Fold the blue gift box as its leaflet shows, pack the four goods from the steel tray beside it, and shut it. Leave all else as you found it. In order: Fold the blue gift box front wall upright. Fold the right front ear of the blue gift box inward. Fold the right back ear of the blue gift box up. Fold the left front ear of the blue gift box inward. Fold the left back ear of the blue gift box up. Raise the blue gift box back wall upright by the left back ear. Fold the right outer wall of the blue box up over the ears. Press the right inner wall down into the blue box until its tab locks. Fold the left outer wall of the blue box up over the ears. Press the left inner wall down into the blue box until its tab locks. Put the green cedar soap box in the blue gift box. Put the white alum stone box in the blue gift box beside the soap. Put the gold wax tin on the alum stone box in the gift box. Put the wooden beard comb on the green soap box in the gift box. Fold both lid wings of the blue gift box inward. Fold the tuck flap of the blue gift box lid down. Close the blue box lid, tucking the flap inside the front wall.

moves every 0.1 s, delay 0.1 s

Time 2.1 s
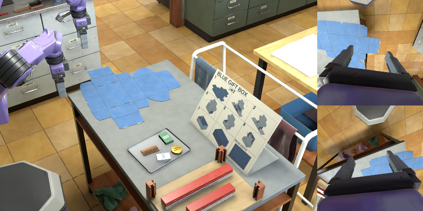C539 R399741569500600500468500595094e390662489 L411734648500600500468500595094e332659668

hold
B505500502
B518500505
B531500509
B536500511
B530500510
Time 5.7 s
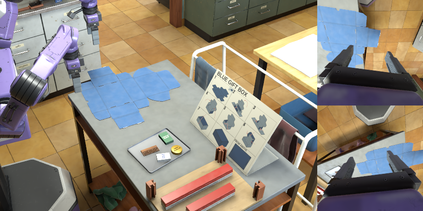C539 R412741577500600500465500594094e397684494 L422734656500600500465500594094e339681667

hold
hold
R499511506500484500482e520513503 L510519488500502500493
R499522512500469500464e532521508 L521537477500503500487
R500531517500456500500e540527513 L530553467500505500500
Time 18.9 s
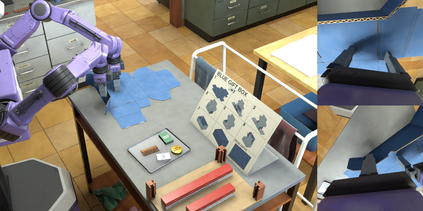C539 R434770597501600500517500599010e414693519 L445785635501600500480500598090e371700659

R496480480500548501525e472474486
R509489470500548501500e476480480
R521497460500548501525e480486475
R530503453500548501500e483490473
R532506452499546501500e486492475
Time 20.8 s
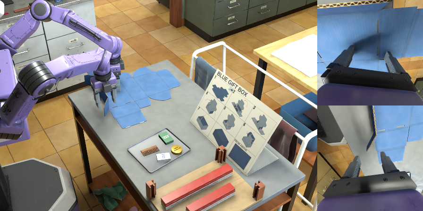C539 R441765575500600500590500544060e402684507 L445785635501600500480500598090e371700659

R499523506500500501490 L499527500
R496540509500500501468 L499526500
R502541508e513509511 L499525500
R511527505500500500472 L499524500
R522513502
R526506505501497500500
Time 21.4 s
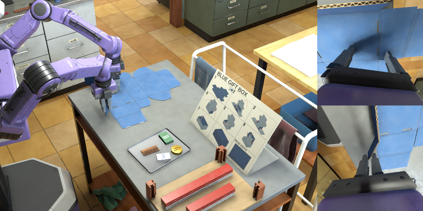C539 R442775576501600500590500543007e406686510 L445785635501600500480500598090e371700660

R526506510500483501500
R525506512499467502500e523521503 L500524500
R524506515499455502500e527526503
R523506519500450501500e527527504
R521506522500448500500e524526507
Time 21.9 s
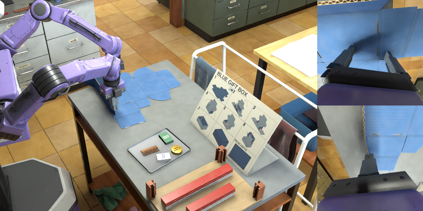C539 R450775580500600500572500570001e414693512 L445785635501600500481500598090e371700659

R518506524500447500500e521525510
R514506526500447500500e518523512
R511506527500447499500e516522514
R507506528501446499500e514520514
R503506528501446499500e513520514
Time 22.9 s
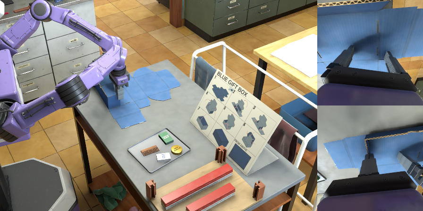C539 R452775599499600500441500581001e425708522 L445785635501600500481500598090e371700659

R483506517501446499500e507515504
R481506514501446500500e507515502
R479506511500446500500e506514498
R478506507500446500500e506514496
R478506504500449500500e506514494
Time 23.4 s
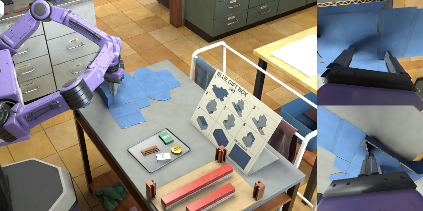C539 R444775605500600500403500522002e427713523 L445785635501600500481500598090e371700659

R485506501500462500500
hold
R499506501
hold
hold
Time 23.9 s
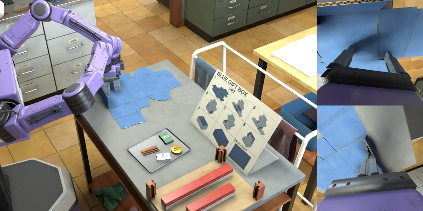C539 R438775605500600500401500483002e428716522 L445785635501600500481500598090e371700659

R504506502500501500500
R511506502500514500500
R518506502500528500500
R524506500500540500500e496491503
R527506498500545500500e496491503
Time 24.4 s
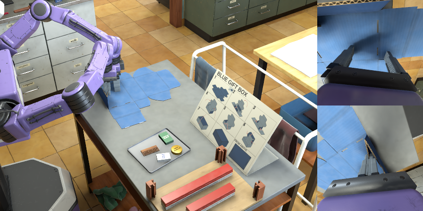C539 R440775605500600500400500499002e427714523 L445785635501600500481500598090e371700659

R527506495500547500500e496491500
R527506492500548500500e496491498
R525506489500549500500e496490496
R524506487500549500500e495489494
R522506484500548499500e494488491
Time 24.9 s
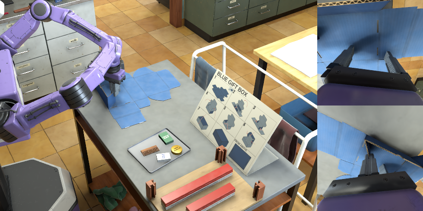C539 R449775602499600500419500558001e426710523 L445785635501600500481500598090e371700659

R519506483500546499523e494488490
R515506487500534499500
hold
hold
hold
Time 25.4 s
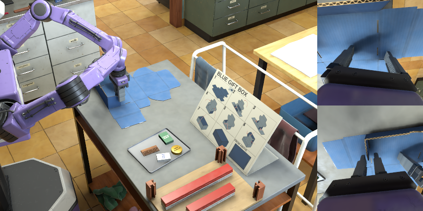C539 R454776597500600500455500589024e424707521 L445785635501600500481500598090e371700659

hold
hold
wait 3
R502503501
hold
hold
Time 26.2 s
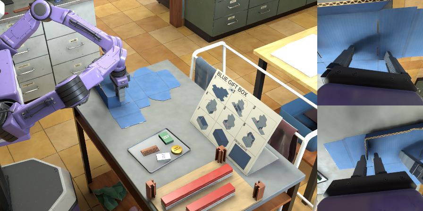C539 R454776597501600500456500590024e424707520 L445785635501600500481500598090e371700659

hold
R526500503500500501495
R548498502500500501484
R567497494e509520517
R571501485500500500493e511524513
R565514480
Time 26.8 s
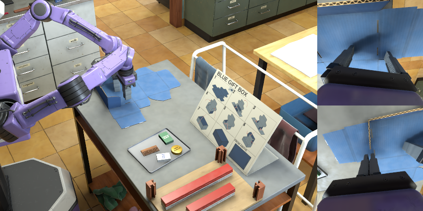C539 R467774596500600500456500590000e426711525 L445785635501600500481500598090e371700659

R553527481
R536528487499500500500
R521520494
hold
hold
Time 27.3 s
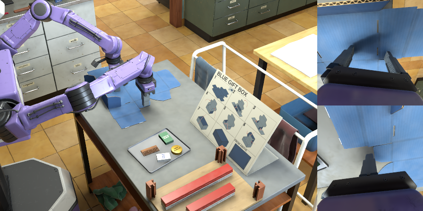C539 R482781590500600500456500590000e429718527 L445785635501600500481500598090e371700659

hold
R503504501
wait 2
R501514502500501501500
R500523504
R498524507
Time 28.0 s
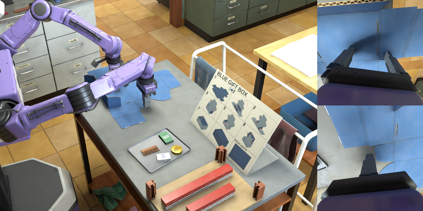C539 R482782590500600500457500590000e429719527 L445785635501600500481500598090e371700659

R498517509
hold
R501505506
R501503504
R501499504
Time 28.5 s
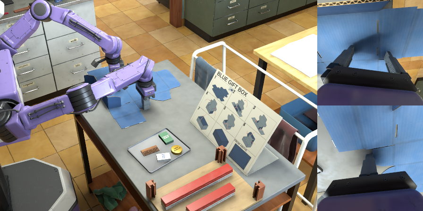C539 R481786592500600500457500590000e429720528 L445785635501600500481500598090e371700660

R501495505
R501492506
R500490507
R500491507
R502496502
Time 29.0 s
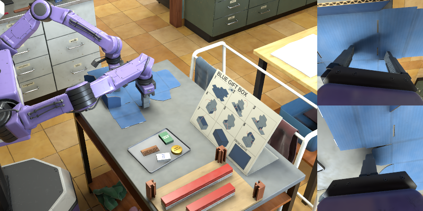C539 R481782592500600499457501590000e428718529 L445785635501600500481500598090e371700660

R505504497
R505513496e503507492
R505520498
R503519502
R501512505
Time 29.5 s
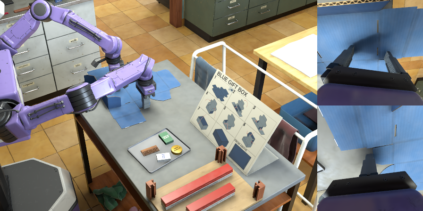C539 R481785591500600500457500590000e429720528 L445785635501600500481500598090e371700660

R500501507
R499492508
R498485511
R496481515
R494481520
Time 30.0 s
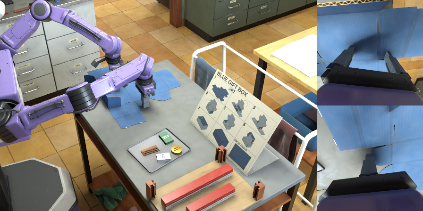C539 R481782593500600499457501590000e428719529 L445785635501600500481500598090e371700660

R491483525
R488488532
R485496538501500501500
R482508544e495506527
R484516543
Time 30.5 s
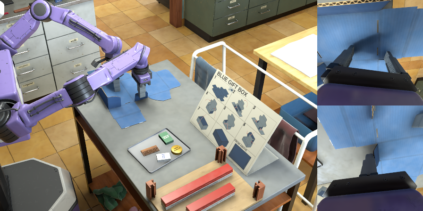C539 R476776603500600499457501590000e426717537 L445785635501600500481500598090e371700659

R486525537
R490532529
R494528519
hold
hold
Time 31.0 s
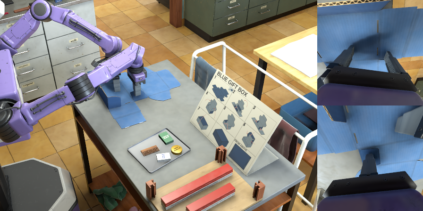C539 R471784614500600500457500590000e425721545 L445785635501600500481500598090e371700659

R502506503
hold
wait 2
R508489490
R513475477
R517471460e506481462
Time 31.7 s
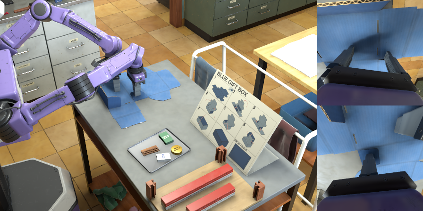C539 R472781611500600500457500590000e425719543 L445785635501600500481500598090e371700659

R512478450e507481450
R492487451
R469493462500498501500
R454499489499492501500
R451508514499486501520e496489491 L500521500
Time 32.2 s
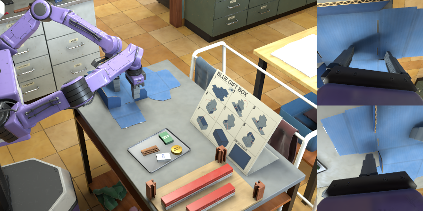C539 R467774595501600501455500589000e426710523 L445785635501600500481500598090e371700660

R465524530499481501500e501506513 L500506500500501501500
R481539533499480501540e506519522 L499489501500498501500
R494541524500485501540 L496474503500488501500
R498534513500492501540 L492460507500476500500
R498525505501497500530 L486453509500465500500
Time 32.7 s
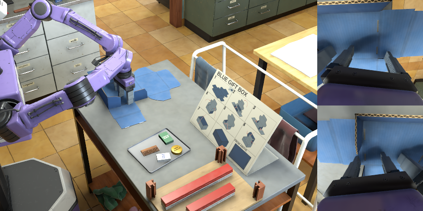C539 R458785605500600500437500578087e427714529 L444780636500600500471500596090e368697659

R498522502 L482457511500457500496
R498523501 L480466512500453500500e472472491
R498523501499499501500 L477474510500451500495e471473490
L472482508500451501500
R498523502 L468488505499451501493
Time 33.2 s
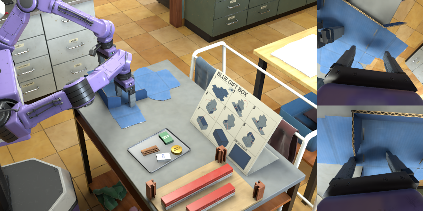C539 R458785605501600501437500578090e427715529 L435766639501600500422500562081e357685655

L464494502499451501500
L461499500499450501493
L460502499500450501500
R498523501 L459503498500450501492e464480473
L459503498500451501500e463483477
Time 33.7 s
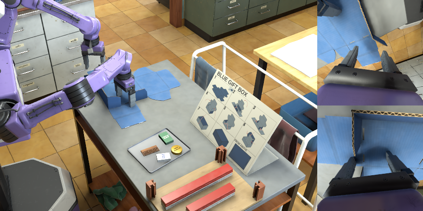C539 R458785605501600501437500578090e427715529 L419764639501600500400501500059e344675646

L461504499499453501500e464489500
L472504500499466501500e474495511
L485503500499480501500e485499514
L496502501e494500508
Le498500503
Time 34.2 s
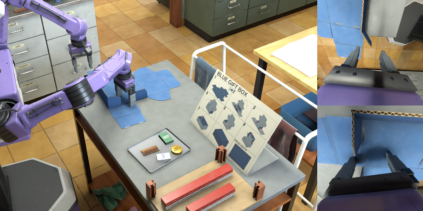C539 R458785605501600501437500578090e427715529 L408764638501600500409500458059e334673647

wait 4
L503503502
L505504503
hold
hold
L504503502
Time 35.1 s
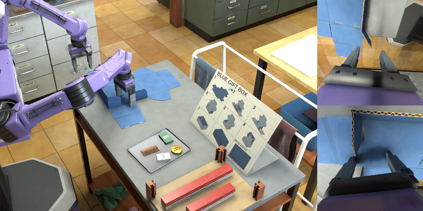C539 R458785605501600501437500578090e427715529 L409765639500600500410500457059e335673647

hold
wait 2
L504523499500500500491
L506540499500500500469
L509541503e524507502
L512527510500500501472e520507506
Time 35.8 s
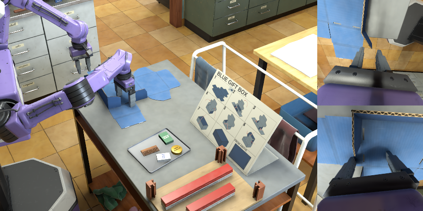C539 R458785605501600501437500578090e427715529 L409771638500600500410500457028e340674646

L516513517e515507509
L520506519499503500500e514508511
L524506515500517500500e515511518
L524506512500532501500
L526506509500545500500
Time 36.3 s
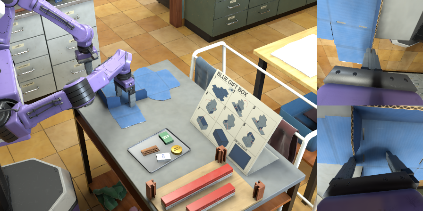C539 R458785605501600501437500578090e427715529 L415774644501600501407501464001e345677651

L528506506500550500500
L529506502501553499500
L529505499502553499500e519520524
L528505494502554499500
L527505491502553499500
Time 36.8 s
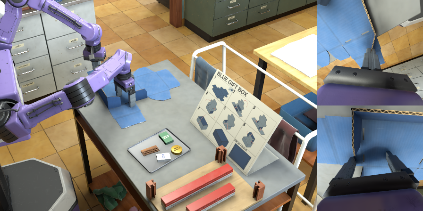C539 R458785605501600501437500578090e427715529 L425774644501600500405501530001e352684661

L525505488502553499500
L522505485503553498500e517518510
L520505482503554498500e516518509
L517505479503554499500e515517508
L514505477503554499500e515516506
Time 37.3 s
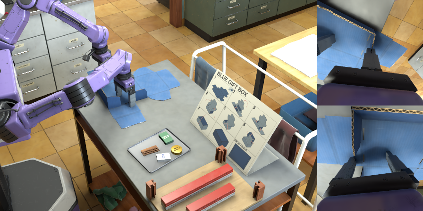C539 R458785605501600501437500578090e427715529 L433774638503600501448500585001e359691666

L510506476502553500500e514515505
L506506475502553500500e512515505
L503506475502553500500e510514505
L499506475502553500500e508514506
L495507476502553500500e507513507
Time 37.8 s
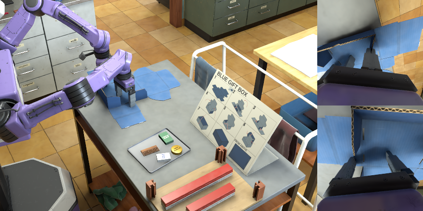C539 R458785605501600501437500578090e427715529 L435774628503600502517497599001e364697667

L491507477502553501500e505513509
L489507480502551501500
L492507486501538501500
hold
L500506497
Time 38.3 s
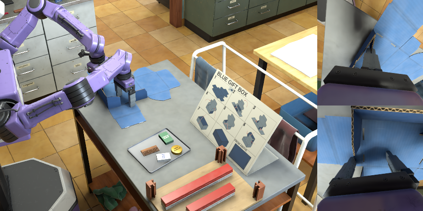C539 R458785605501600501437500578090e427715529 L430774620504600502572496569001e365701670

hold
hold
L504506501500498500500
L508506505500486500500
L512506511499472500500
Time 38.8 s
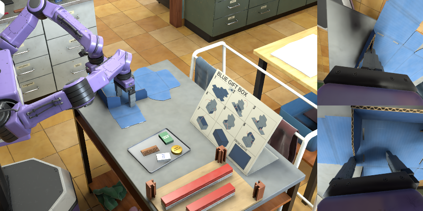C539 R458785605501600501437500578090e427715529 L430774620504600502573496568001e365701670

L515506517499460500500e499492492
L515506521498454500500e498492493
L513505523498452499500e496491494
L510505524498452499500e494490495
L507505525499451498500e492488496
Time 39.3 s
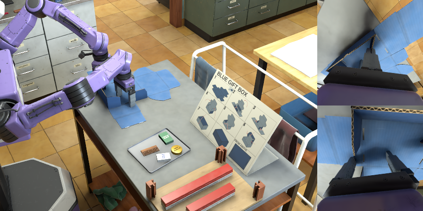C539 R458785605501600501437500578090e427715529 L434774627503600502525498597001e364697667

L504505526499451498500
L501505526499451498500
L499506525498454499523
L499506519499466499500
L501503512499480499500
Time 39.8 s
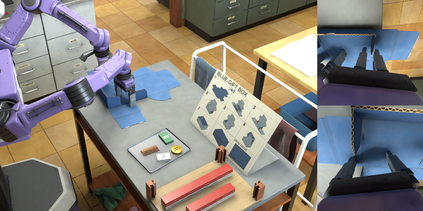C539 R458785605501600501437500578090e427715529 L434775636504600502464500593024e360692666

hold
hold
hold
hold
L516502512499500503497
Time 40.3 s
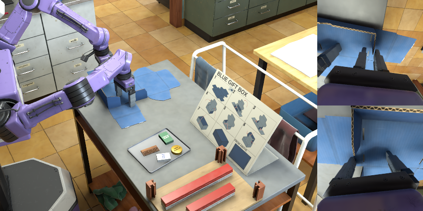C539 R458785605501600501437500578090e427715529 L434775637504600502457500590024e359691666

L528501524498500505489e518519503
L532500539e519523507
R498519502 L529500549499500503494e513522512
R498502502 L523500555
R497485503499500501461e497493500 L519503556500500500495
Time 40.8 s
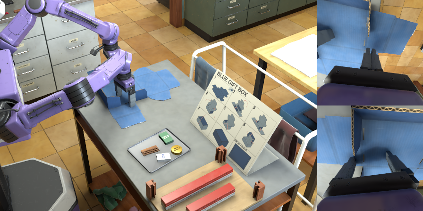C539 R458785605500600500437500578090e427715529 L443774650500600500457500590004e364699668

R490481510500506501500e495490505 L515515548
R483482515500513500500e493488509 L510525536
R477491510500519500500 L505523521
R476501502500520500500 L503516511
R483511496500516500500 L502508504
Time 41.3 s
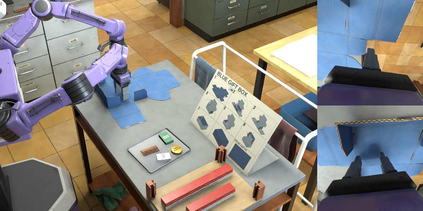C539 R452781609500600500450500587051e425710531 L447781664500600500457500590000e367705672

R490520495
R495526498 L500501500
R499529500
R499522500
hold
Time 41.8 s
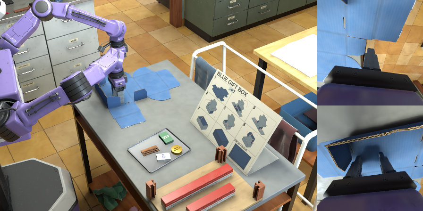C539 R450785608501600500457500590051e425710531 L447780664501600500458500591000e367705672

hold
hold
hold
L502510500
L503517499
L502524498500499501500
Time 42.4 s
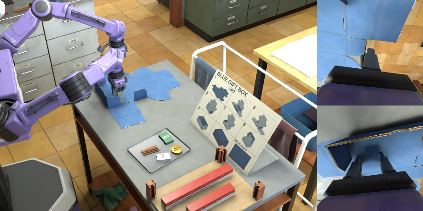C539 R450785608501600500457500590051e425710531 L447781664501600500457500590000e367705672

L503525498
L504519496
L505511495
L505502495
L504494497
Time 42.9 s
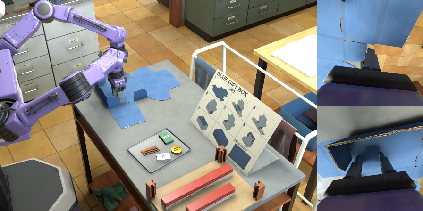C539 R450785608501600500457500590051e425710531 L448788662500600501457500590000e369707671

L504488497
L505484495
L506482492
L508480489e501496495
L510480484
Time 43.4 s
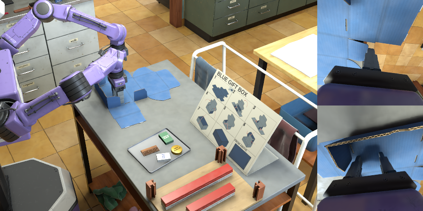C539 R450785608501600500457500590051e425710531 L448782661500600501457499590000e369705670

L513482479
L516487473
L518494467
L521505462
L522513461
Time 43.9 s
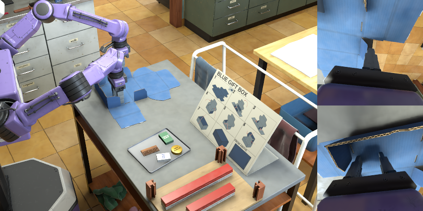C539 R450785608501600500457500590051e425710531 L453776652500600501457499590000e373705663

L519524466499500500500
L516531473
L511527484
L507518492
hold
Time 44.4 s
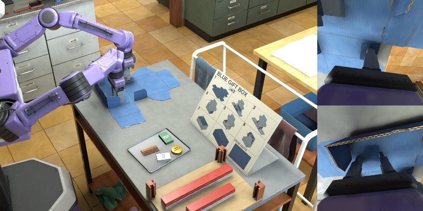C539 R450785608501600500457500590051e425710531 L458783640500600500457500590000e379710656

hold
hold
L498489510
L493474521e485486515
L489464533501500498500e477479522
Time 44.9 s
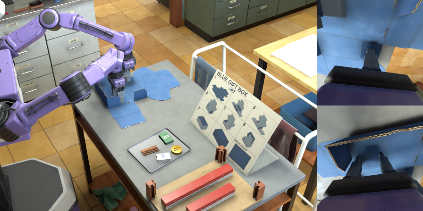C539 R450785608501600500457500590051e425710531 L457781642500600500457500590000e377708658

L491464536503500495500
L502470525505500490500
L513478510506500487500
L515487502505500489500
L511494499504500493500
